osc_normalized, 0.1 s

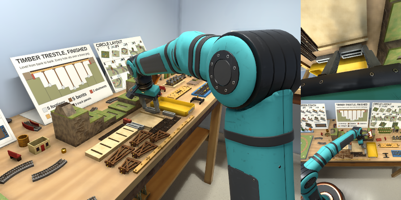R 783 177 30, 28 -20 -94, 59 80 0, 58. Base. Camera -134 241 445, 92 -6 -38, -7 -100 -1

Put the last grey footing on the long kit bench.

[0.001, 0.002, -0.004, 0.000, 0.000, 0.000, 0.06, 0.000, 0.000, 0.000]
